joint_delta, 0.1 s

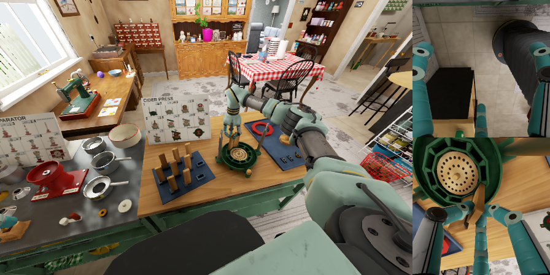R joints 77 43 -79 68 -137 112 141, 581 -368 148, -4 -4 -100, 89 45 -5, 7, tips 0 -20 148, 6 3 146, -7 3 147. L joints 102 80 -69 131 -126 148 -73, 293 379 363, 0 0 -100, 36 -93 0, 142, tips 0 82 147, 71 -41 147, -71 -41 147. Torso joints 429. Base. Head -22 43. Camera 102 -30 669, 68 -27 -69, -37 -93 0

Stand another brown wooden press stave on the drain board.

R498499500498500498499493t500502499i501501500m500501499 L500499500499500500500500 B500500500
